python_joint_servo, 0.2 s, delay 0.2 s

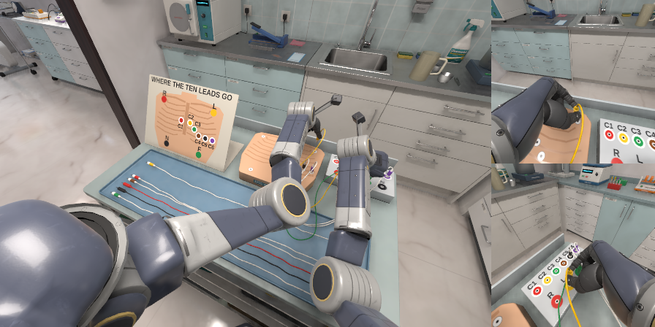R joints -32 55 26 54 -56 -69 94, 722 -94 121, 54 19 -82, 35 -94 0, 1, tips 15 35 124, 16 57 125, 7 44 64, -10 43 57, -21 41 52. L joints -24 73 58 35 -42 -45 31, 795 71 138, 28 -48 -83, -87 -50 0, 0, tips 15 -35 124, 16 -56 125, 7 -45 63, -11 -43 56, -22 -42 51. Torso joints 614. Base. Camera 108 36 617, 63 31 -71, 45 -90 0
right.servo_j([-0.564, 0.965, 0.460, 0.943, -0.979, -1.199, 1.643])
right.gripper.move(0.001)
right.move_thumb(0.015, 0.035, 0.124)
right.move_index(0.016, 0.057, 0.125)
right.move_middle(0.007, 0.044, 0.064)
right.move_ring(-0.010, 0.043, 0.057)
right.move_little(-0.021, 0.041, 0.052)
left.servo_j([-0.419, 1.272, 1.015, 0.617, -0.731, -0.793, 0.543])
left.gripper.move(0.000)
left.move_thumb(0.015, -0.035, 0.124)
left.move_index(0.016, -0.056, 0.125)
left.move_middle(0.007, -0.045, 0.063)
left.move_ring(-0.011, -0.043, 0.056)
left.move_little(-0.022, -0.042, 0.051)
torso.move(0.614)
base.move(0.000, 0.000, 0.000)

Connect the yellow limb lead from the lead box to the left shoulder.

right.servo_j([-0.555, 0.928, 0.458, 0.903, -0.979, -1.144, 1.701])
right.gripper.move(0.000)
right.move_thumb(0.016, 0.043, 0.122)
right.move_index(0.017, 0.051, 0.124)
right.move_middle(0.007, 0.044, 0.065)
left.servo_j([-0.378, 1.228, 1.010, 0.514, -0.725, -0.681, 0.590])
left.gripper.move(0.001)
left.move_thumb(0.016, -0.041, 0.122)
left.move_index(0.017, -0.051, 0.123)
left.move_middle(0.007, -0.045, 0.064)
left.move_ring(-0.011, -0.044, 0.056)
left.move_little(-0.021, -0.042, 0.051)
